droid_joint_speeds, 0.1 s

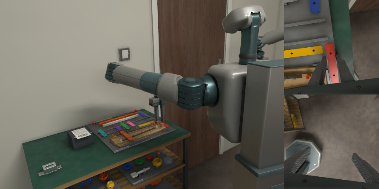R joints -15 128 14 126 119 -66 40, 437 -394 1032, 0 0 -100, 0 -100 0, 128. L joints 99 37 -115 106 -89 69 -94, 582 196 822, 0 0 -100, 31 -95 0, 31. Torso joints 645. Base. Camera -678 619 1421, 93 -23 -30, -26 -96 -6

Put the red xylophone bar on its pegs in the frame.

[0.00, 0.00, 0.00, 0.00, 0.00, 0.00, 0.00, 0.00, 0.00, 0.01, 0.00, 0.02, -0.03, -0.02, 0.02, 0.76, 0.000, 0.000, 0.000, 0.00]
